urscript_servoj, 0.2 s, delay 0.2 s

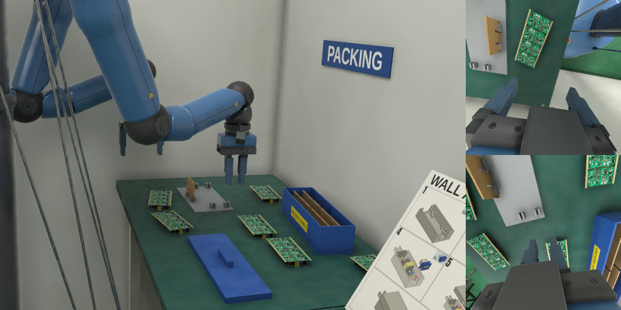R joints -34 19 83 0 -102 -54, 475 48 101, 1 0 -100, 100 -3 1, 24. L joints 10 -27 138 0 -111 -100, 258 248 136, 0 0 -100, -100 0 0, 94. Torso joints 706. Base. Camera 16 -1283 511, 31 92 -24, 95 -31 5
servoj([-0.5914, 0.3398, 1.4523, -0.0032, -1.7871, -0.9457]) # right
rq_move(189) # right
servoj([0.1829, -0.4638, 2.4042, 0.0000, -1.9404, -1.7533]) # left
rq_move(0) # left
set_torso([0.706])
set_base([0.000, 0.000, 0.0000])

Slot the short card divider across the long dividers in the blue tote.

servoj([-0.8319, 0.3975, 1.3647, 0.0028, -1.7629, -0.7448]) # right
set_base([0.000, 0.000, -0.0001])
